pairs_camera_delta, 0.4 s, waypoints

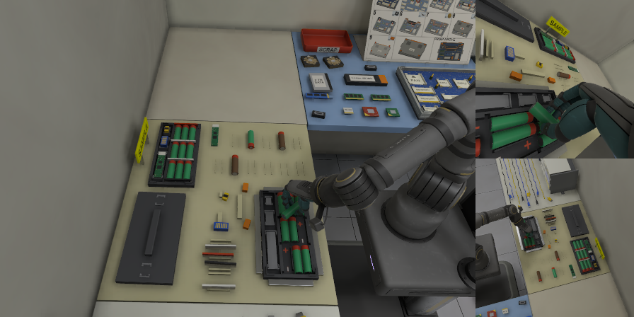R 134 118 817, -4 64 77, -63 -61 48, 14, tips 13 25 104, 20 51 106, 5 52 105. Base. Camera 1558, 4 -64 -76

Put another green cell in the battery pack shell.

position x=-15 y=+72 z=-62 rotation rx=+1.5 ry=-28.7 rz=-33.8 grip=-13 thumb thumb_x=+1 thumb_y=+10 thumb_z=-3 index index_x=-1 index_y=-6 index_z=-2 middle middle_x=-1 middle_y=-4 middle_z=-1 | base forward=+1 left=+0 turn_left=+0.1
